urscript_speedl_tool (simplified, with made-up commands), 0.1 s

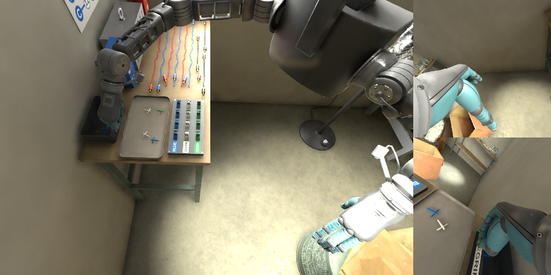R -290 630 404, -13 99 0, -14 -2 -99, 0, tips 18 39 106, 20 52 107, 7 45 63, -10 43 56. L 340 513 65, 0 100 0, 79 0 62, 96, tips 15 12 123, 21 -106 124, 4 -106 125, -13 -107 122. Camera 700, 5 87 50, 100 -5 0

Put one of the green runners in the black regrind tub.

right: speedl(in_tool([-0.158, -0.040, 0.022, -0.06, -0.53, -0.28]), a=5)
right: rq_move(255)
right: set_thumb([0.000, 0.000, 0.000])
right: set_index([0.000, 0.000, 0.000])
right: set_middle([0.000, 0.000, 0.000])
right: set_ring([0.000, 0.000, 0.000])
left: speedl(in_tool([0.000, 0.001, 0.000, 0.00, 0.00, 0.00]), a=5)
left: rq_move(0)
left: set_thumb([0.000, 0.000, 0.000])
left: set_index([0.000, 0.000, 0.000])
left: set_middle([0.000, 0.000, 0.000])
left: set_ring([0.000, 0.000, 0.000])
